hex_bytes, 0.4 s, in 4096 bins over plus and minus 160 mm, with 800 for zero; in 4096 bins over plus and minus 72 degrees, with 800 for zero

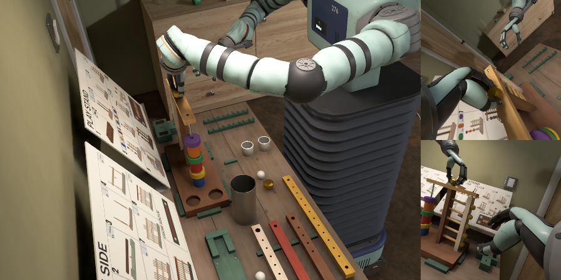R -73 672 1137, -27 71 -65, -85 -50 -19, 46, tips 12 10 105, 18 69 105, 4 68 105. L -137 576 902, 0 100 -1, 39 -1 -92, 18, tips 13 -24 104, 18 -55 105, 4 -54 105. Base. Camera 882, -6 64 77, 100 9 0

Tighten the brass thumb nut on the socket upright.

8057FF7FF8008008006DE80080080080080080080080080080A8038037FE804387AED8068538058037B28037FF7B7808800800800
